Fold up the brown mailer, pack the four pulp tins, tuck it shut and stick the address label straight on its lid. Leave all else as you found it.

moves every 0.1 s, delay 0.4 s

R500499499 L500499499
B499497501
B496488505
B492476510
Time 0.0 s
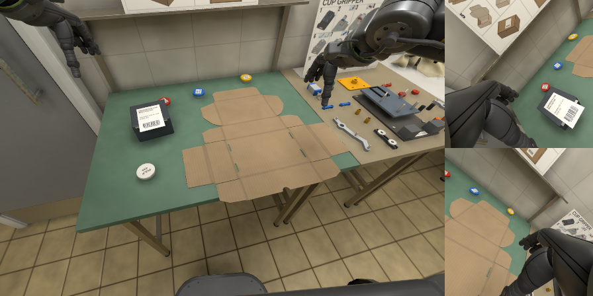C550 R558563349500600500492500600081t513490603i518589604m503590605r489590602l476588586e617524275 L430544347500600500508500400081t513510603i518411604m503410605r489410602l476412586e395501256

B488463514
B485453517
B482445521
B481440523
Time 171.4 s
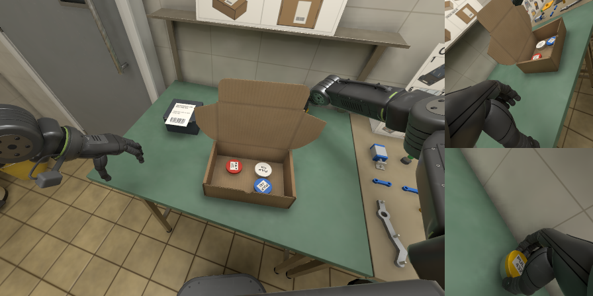C550 R581618402510599513497488599044t514512604i517567605m503569605r489565602l477564592e595553304 L442592312500600500426500433068t513501605i518421605m503420605r489420602l477419589e373550243

R504460435498497499500e543483452
R505463432498497499500t499523495i500488498m501491498e541489448
R505465431498497499500e538496446
R505466431497497500500e534502446
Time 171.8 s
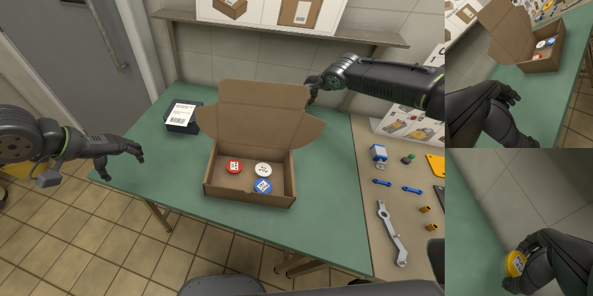C550 R581600393510599513495488599044t514512604i517567605m503569605r489565602l477564592e603542298 L442593312500600500426500433068t513501605i518421605m503420605r489420602l477419589e373550243

R505466431497496500500e530507446
R503466431497495500500
R500465431497491499500
R495465431497487499500
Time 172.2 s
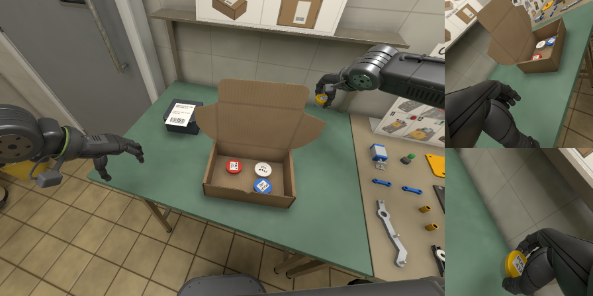C550 R583586370511599512491489599044t513512605i518567605m503569605r489565602l477564592e619538278 L442592312500600500426500433068t513501605i518421605m503420605r489420602l477419589e373550243

R490465435497482499500
R485467439497479500500
R481470445497476500500
R477474451497475499500
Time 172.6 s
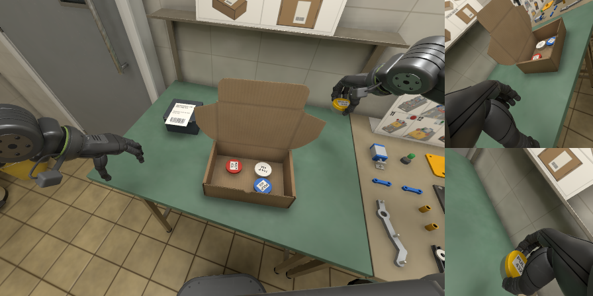C550 R583576349511599511483491598044t513512605i518567605m503569605r489565602l477564592e627543261 L442592312500600500426500433068t513501605i518421605m503420605r489420602l477419589e373550243

R472480457497474499500
R465485462498474499500
R456493467498474500500
R446501472498475500500
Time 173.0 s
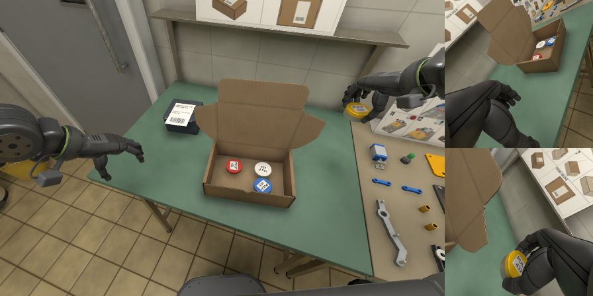C550 R579567334509599511464492593044t513512605i518567605m503569605r489565602l477564592e629547253 L442592312500600500426500433068t513501605i518421605m503420605r489420602l477419589e373550244

R438511479497477500500
R433519486497478499500e490470535
R430524490498480499500e484465543
R429526492498481500500
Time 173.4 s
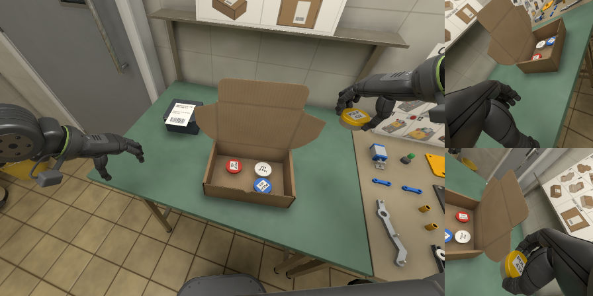C550 R568563322507599512440494580044t513512605i518567605m503569605r489565602l477564592e630548251 L442592312500600500426500433068t513501605i518421605m503420605r489420602l477419589e373550244

R428527492498481500500
R429528492498481500500
R429530493498481500500e458473561
R431533493499482501500e453479560
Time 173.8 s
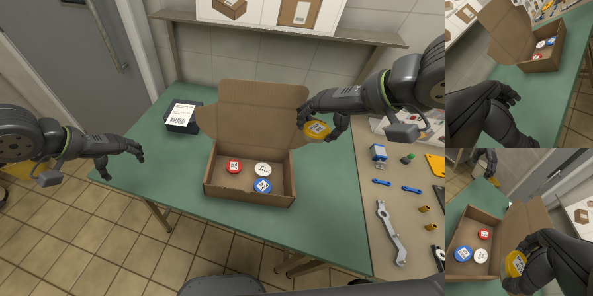C550 R547568318506599511423498564044t513512605i518567605m503569605r489565602l477564592e627540260 L442593312500600500426500433068t513501605i518421605m503420605r489420602l477419589e373550244

R438541494499484501500
R447550494499486501500
R463560495499490501500
R477568496
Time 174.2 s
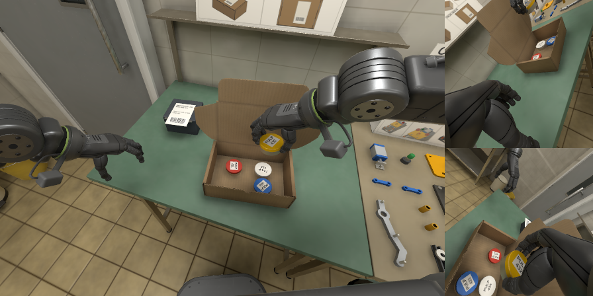C550 R525577316505599510412500548044t513512605i518567605m503569605r489565602l477564592e617529278 L442592312500600500426500433068t513501605i518421605m503420605r489420602l477419589e373550243

R490573496
R496573497e488548519
R499563497
R500549497
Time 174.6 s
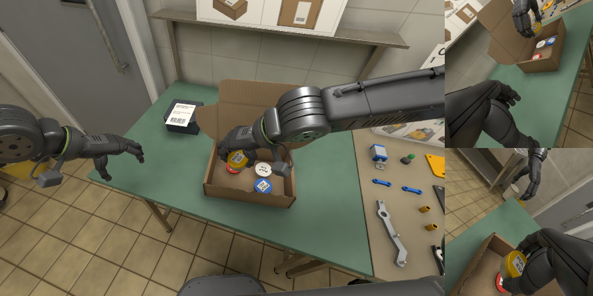C550 R510593315504599510406501535044t513512605i518567605m503569605r489565602l477564592e603528295 L442593312500600500426500433068t513501605i518421605m503420605r489420602l477419589e373550243

R500530497
R501516498
hold
R501502499
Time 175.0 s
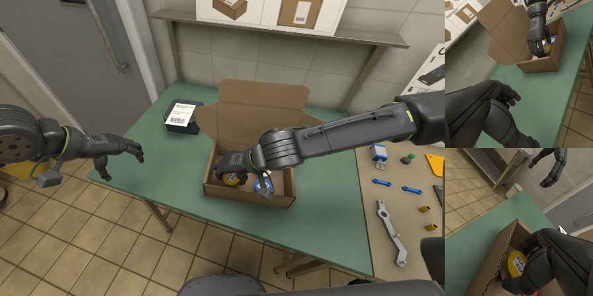C550 R508614315504599510406500534044t513512605i518567605m503569605r489565602l477564592e598542302 L442593312500600500426500433068t513501605i518421605m503420605r489420602l477419589e373550243

hold
hold
Rt499512498i499494499m501496499r500499500
Rt500501500i500500501m500500501r500500501
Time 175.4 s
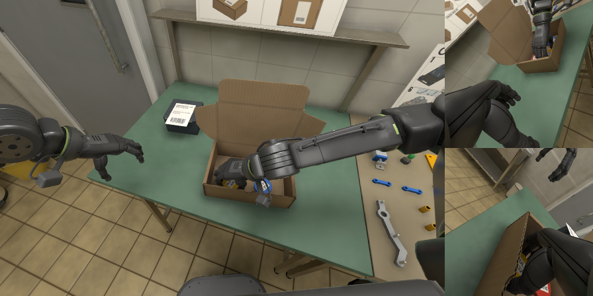C550 R508620315503599510406500533044t513512605i518567605m503569605r489565602l477564592e598548303 L442593312500600500426500433068t513501605i518421605m503420605r489420602l477419589e373550243

Rt500499500i500501500m500501500r500501500l500501500
Rt500499500i500502500m500502500r500502500l500502500
Rt500499500i500502500m500502500r500503499l500503500
Rt500498500i500503500m500503500r500503500l500504500
Rt500491500i500508500m500508500r500510500l500508500
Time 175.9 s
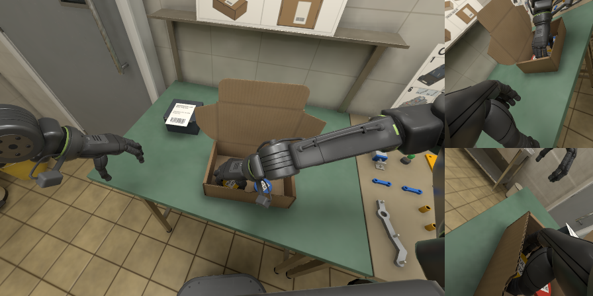C550 R508620315503599510406499533046t513510604i518568605m504570605r489566602l477564592e598548303 L442593312500600500426500433068t513501605i518421605m503420605r489420602l477419589e373550243

Rt500489500i500509500m500509500r500512500l500511498
Rt500491500m500506500
Rt500496500m500502500l500506498
hold
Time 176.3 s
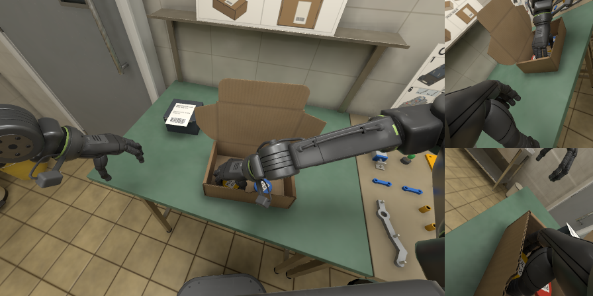C550 R508620315503599510406500533051t513509605i518571605m504573605r489569602l477568592e598548303 L442593312500600500426500433068t513501605i518421605m503420605r489420602l477419589e373550243

hold
hold
hold
hold
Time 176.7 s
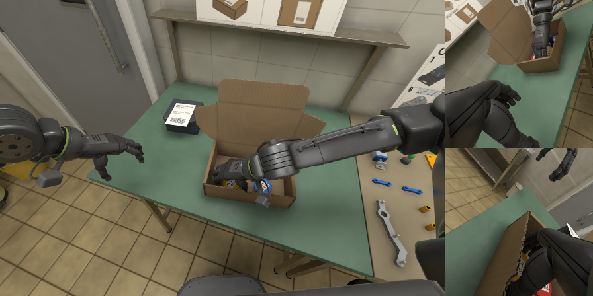C550 R508620315503599510406500533068t513499605i518579605m503580605r489580602l477577591e598548303 L442593312500600500426500433068t513501605i518421605m503420605r489420602l477419589e373550243

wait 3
R501479499
R501459499
R501442499e504456491
R503437498
R513439497
R522445495
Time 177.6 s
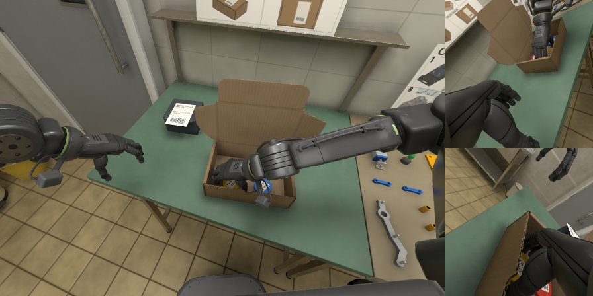C550 R508619315503599510406500534068t513499605i518579605m503580605r489580602l477580590e598547303 L442593312500600500426500433068t513501605i518421605m503420605r489420602l477419589e373550243

R522462495
R514478496
hold
hold
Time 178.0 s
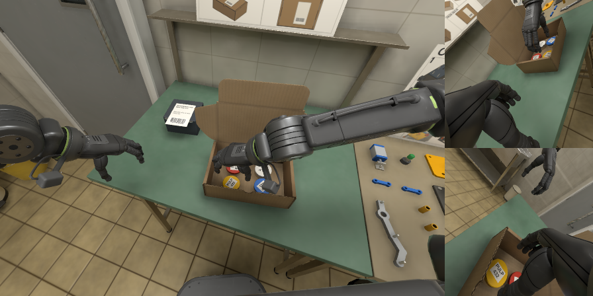C550 R509601315503599510406500534068t513499605i518579605m503580605r489580602l477580590e601534299 L442593312500600500426500433068t513501605i518421605m503420605r489420602l477419589e373550243

hold
hold
B499500499
B493500490
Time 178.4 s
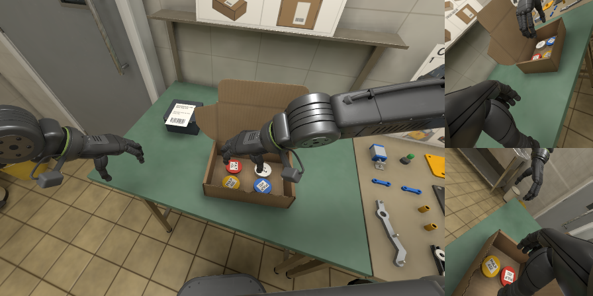C550 R514592314503599510406499534068t513499605i518579605m503580605r489580602l477580590e606530292 L442593312500600500426500433068t513501605i518421605m503420605r489420602l477419589e373550243

B481502473
B468503455
R502498494 B459504443
B456504440
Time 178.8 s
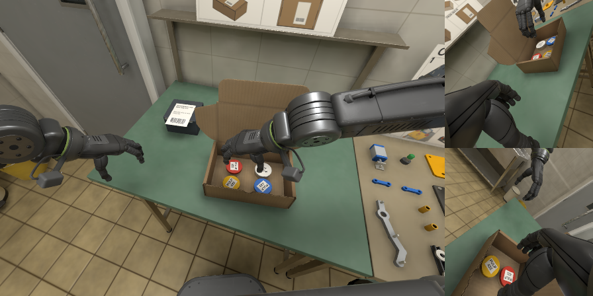C550 R514591314503599510406500534068t513499605i518579605m503580605r489580602l477580590e607530292 L442593312500600500426500433068t513501605i518421605m503420605r489420602l477419589e373550243

B460504445
B470503458
B483502476
hold
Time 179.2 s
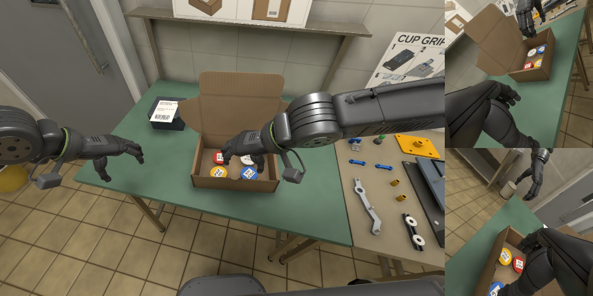C550 R514591313503599510406500533068t513499605i518579605m503580605r489580602l477580590e607529291 L442593311500600500426500433068t513501605i518421605m503420605r489420602l477419589e373550242

hold
hold
hold
hold
